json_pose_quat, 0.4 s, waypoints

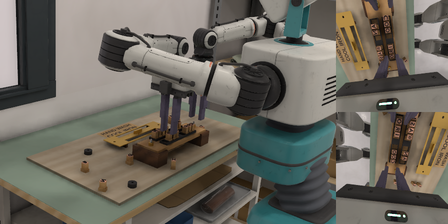R 404 -69 116, 0 0 -100, 100 8 0, 27. L 391 88 107, 0 0 -100, -100 -8 0, 27. Base. Camera -451 1110 615, 61 -73 -32, -75 -66 8
{"right": {"position": [0.404, -0.069, 0.116], "rotation": [0.001, 0.679, 0.735, 0.001], "gripper": 0.027}, "left": {"position": [0.391, 0.088, 0.107], "rotation": [0.001, 0.733, -0.680, 0.000], "gripper": 0.027}, "base": [0.000, 0.000, 0.000]}

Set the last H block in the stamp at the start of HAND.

{"right": {"position": [0.368, 0.020, 0.116], "rotation": [0.000, 0.817, 0.577, 0.001]}, "left": {"position": [0.377, 0.212, 0.114], "rotation": [0.001, 0.789, -0.615, 0.001]}}
